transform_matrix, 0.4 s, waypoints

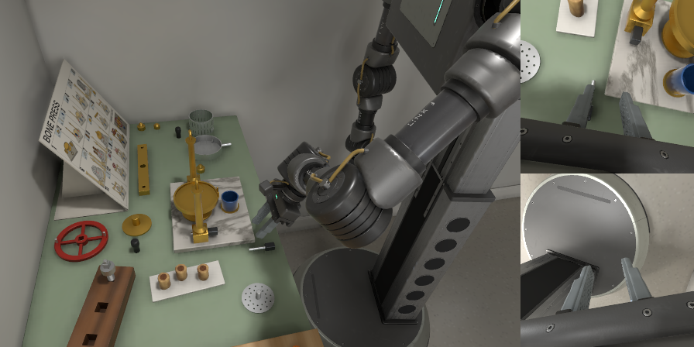R 84 -172 523, 3 23 -97, 47 -86 -19, 40. L 433 149 827, 52 10 -85, 19 -98 1, 36. Base. Camera 491 785 1572, -6 -75 -66, -100 3 6
right matrix: 0.880 0.473 0.031 0.084 0.454 -0.860 0.235 -0.172 0.137 -0.193 -0.972 0.523; gripper: 0.040
left matrix: 0.832 0.190 0.521 0.433 0.164 -0.982 0.095 0.149 0.530 0.006 -0.848 0.827; gripper: 0.036
base: 0.000 0.000 0.000

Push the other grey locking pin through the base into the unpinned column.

right matrix: 0.881 0.473 0.030 0.083 0.454 -0.860 0.235 -0.172 0.137 -0.193 -0.971 0.522
left matrix: 0.772 0.199 0.603 0.370 0.160 -0.980 0.119 0.159 0.615 0.005 -0.789 0.811
